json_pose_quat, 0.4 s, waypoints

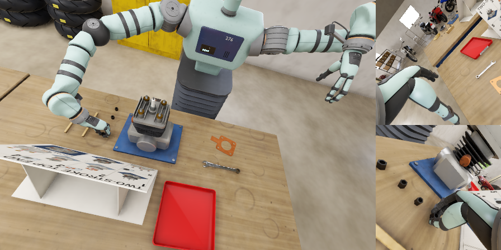R 524 -388 12, 0 0 -100, -1 100 0, 6, tips 13 29 105, 20 49 105, 6 47 106. L 391 329 397, 0 0 -100, -100 0 0, 81, tips 13 10 103, 18 -89 104, 3 -90 105. Base. Camera 868 -106 665, -60 8 -79, -14 97 20
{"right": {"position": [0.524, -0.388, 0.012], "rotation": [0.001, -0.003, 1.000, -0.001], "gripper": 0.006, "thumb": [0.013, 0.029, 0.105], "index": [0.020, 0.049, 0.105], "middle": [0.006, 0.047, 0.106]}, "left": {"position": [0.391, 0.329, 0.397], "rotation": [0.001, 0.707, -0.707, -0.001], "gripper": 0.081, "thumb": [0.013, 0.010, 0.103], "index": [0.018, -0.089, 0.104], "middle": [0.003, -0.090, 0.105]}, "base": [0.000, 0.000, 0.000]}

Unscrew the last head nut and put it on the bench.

{"right": {"rotation": [0.000, -0.008, 1.000, -0.001], "gripper": 0.009, "thumb": [0.013, 0.028, 0.105], "index": [0.020, 0.050, 0.105], "middle": [0.006, 0.049, 0.106]}, "left": {"position": [0.391, 0.328, 0.397]}}
